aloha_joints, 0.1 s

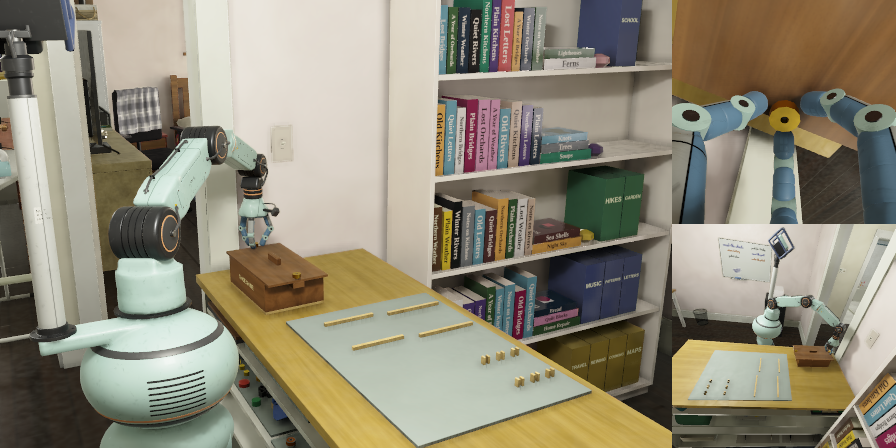R joints 39 59 52 4 65 -130, 516 -424 919, 0 0 -100, 1 100 0, 30, tips 0 -23 147, 20 12 146, -20 11 147. Torso joints 304. Base. Camera -1493 242 1586, 87 -41 -28, -43 -90 -1
[0.679, 1.029, 0.909, 0.074, 1.129, -2.269, 0.21, 0.000, -0.023, 0.147, 0.020, 0.012, 0.146, -0.020, 0.011, 0.147, 0.304, 0.000, 0.000, 0.000]

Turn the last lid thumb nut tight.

[0.678, 1.024, 0.920, 0.073, 1.120, -2.727, 0.16, 0.000, -0.021, 0.146, 0.018, 0.010, 0.145, -0.017, 0.010, 0.146, 0.304, 0.000, 0.000, 0.000]
